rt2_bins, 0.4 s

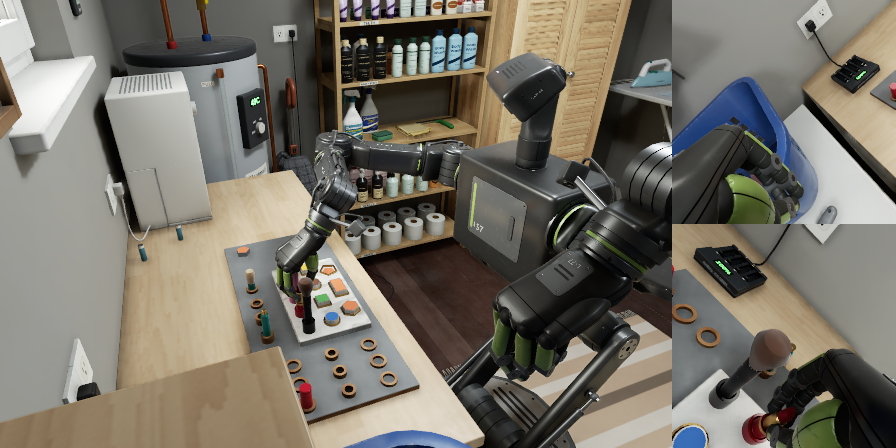R 559 -70 82, 2 1 -100, 99 12 2, 4, tips 15 37 124, 24 58 125, 6 54 125, -10 43 56, -22 42 51. L 477 421 305, 1 1 -100, -98 19 0, 0, tips 15 -41 123, 24 -49 125, 6 -50 125, -10 -41 61, -22 -40 55. Camera 786 659 674, -34 -80 -49, -91 41 -3

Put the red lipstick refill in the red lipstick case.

0 127 129 122 128 128 128 255 128 128 128 128 128 128 128 128 128 128 128 128 128 128 128 128 128 128 128 128 128 255 128 128 128 128 128 128 128 128 128 128 128 128 128 128 128
